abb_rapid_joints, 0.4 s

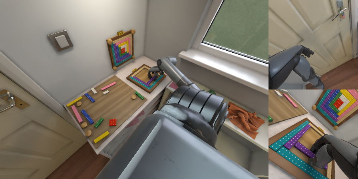R joints -20 45 29 91 64 -63 -29, 373 -639 29, -5 -1 -100, 100 0 -5, 24, tips 17 27 123, 25 67 125, 6 68 125, -13 42 58. L joints 1 45 24 118 49 -90 5, 495 472 236, 0 0 -100, -100 0 0, 96, tips 17 13 122, 29 -106 123, 6 -107 125, -18 -107 121. Torso joints 689. Base. Head -50 51. Camera 98 -59 639, 40 -49 -78, -77 -64 0
T_ROB_R: MoveAbsJ [-19.6,45.2,28.7,90.7,64.1,-62.6,-28.6], vmax, fine, tool0;
T_ROB_R: g_MoveTo 24.0;
T_ROB_R: Set_thumb [16.6,26.8,123.5];
T_ROB_R: Set_index [25.3,67.1,124.5];
T_ROB_R: Set_middle [5.6,67.6,124.7];
T_ROB_R: Set_ring [-13.4,41.7,57.5];
T_ROB_L: MoveAbsJ [0.8,45.2,23.6,118.5,49.5,-89.9,5.4], vmax, fine, tool0;
T_ROB_L: g_MoveTo 96.0;
T_ROB_L: Set_thumb [16.8,12.6,122.0];
T_ROB_L: Set_index [29.1,-106.0,123.5];
T_ROB_L: Set_middle [5.6,-106.9,124.6];
T_ROB_L: Set_ring [-18.0,-107.0,121.0];
Set_torso [689.2];
Set_base [0.0,0.0,0.0];
Set_head [-50.3,50.9];

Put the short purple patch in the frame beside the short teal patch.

T_ROB_R: MoveAbsJ [-17.7,50.4,24.6,89.6,60.7,-70.4,-21.3], vmax, fine, tool0;
T_ROB_R: g_MoveTo 25.6;
T_ROB_R: Set_thumb [16.7,26.5,123.5];
T_ROB_R: Set_index [25.3,67.4,124.5];
T_ROB_R: Set_ring [-13.4,39.7,64.7];
T_ROB_L: MoveAbsJ [0.7,45.2,23.8,118.6,49.5,-89.9,5.4], vmax, fine, tool0;
Set_head [-50.2,50.9];
